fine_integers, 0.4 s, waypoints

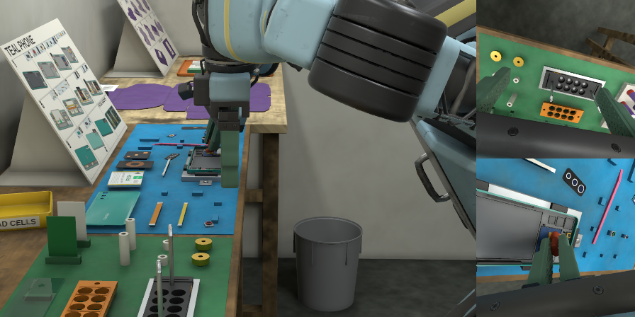R 460 -344 43, 26 -42 -87, 46 -74 50, 9. L 394 239 182, 1 -1 -100, -4 100 -1, 110. Base. Camera 346 1180 477, 4 -95 -29, -100 -4 0
45995,-34371,4345,25336,7197,1902,929,39370,23919,18190,-598,31337,-104,11000,0,0,0

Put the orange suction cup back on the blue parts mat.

45945,-34546,5350,25551,7310,1782,0,39538,23825,18192,-598,31346,-92,11000,-3,-23,-2
